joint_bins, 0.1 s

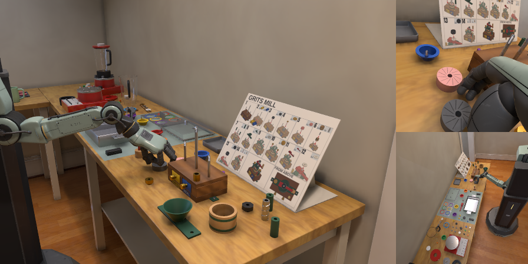R joints -65 8 94 -1 -62 33, 298 550 809, -22 26 -94, 77 63 0, 71, tips 19 11 149, 31 101 150, 8 101 150, -13 48 80. Torso joints 662. Base. Camera 1338 45 1327, -79 52 -33, 55 84 0

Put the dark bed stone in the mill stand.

128 128 128 128 128 128 157 128 128 128 128 128 128 128 128 128 128 128 128 128 128 128 128
